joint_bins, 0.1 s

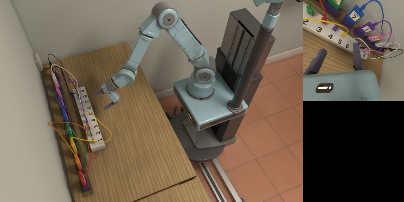R joints 27 29 29 121 25 -33 107, 646 -38 164, 86 -3 -51, 40 -58 71, 72. Torso joints 456. Base. Camera 727 872 1303, -23 -55 -80, -93 38 0

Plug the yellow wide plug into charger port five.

115 122 112 129 125 141 97 255 128 128 128 128
